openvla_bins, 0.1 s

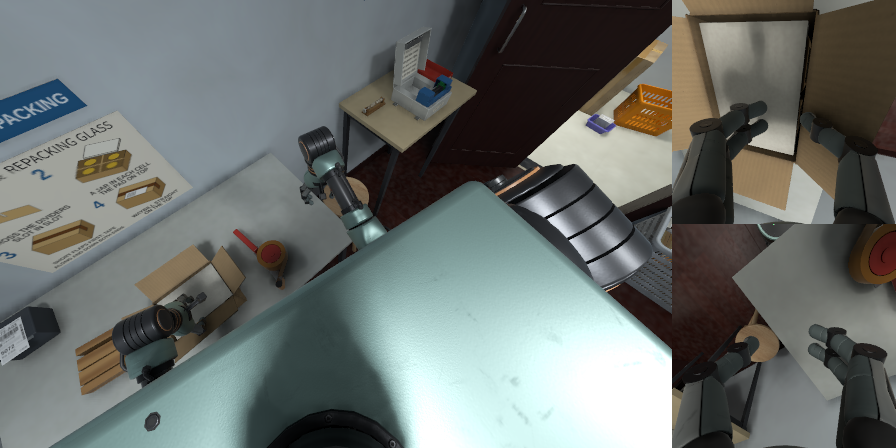R -50 -90 748, -2 42 91, -98 19 -11, 55, tips 0 -37 146, 12 35 146, -12 35 146. L -411 262 658, -18 25 95, 66 75 -8, 36, tips 0 27 145, 12 -26 146, -12 -26 146. Base. Camera 860, 0 -44 -90

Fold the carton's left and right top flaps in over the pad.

128 128 128 128 128 128 111 128 128 128 128 128 128 128 128 128 128 128 128 128 128 128 73 128 128 128 128 128 128 128 128 128 128 128 128
